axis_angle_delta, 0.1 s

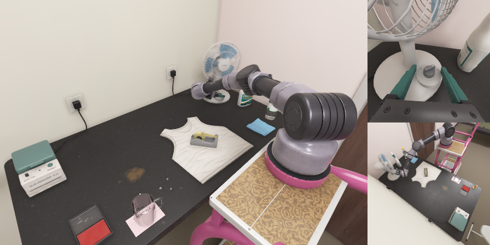R 896 -603 51, 1 -90 -44, -100 -1 0, 65. Camera 133 478 766, 58 -56 -59, -69 -72 1

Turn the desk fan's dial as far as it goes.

position: 0.0 1.4 1.1
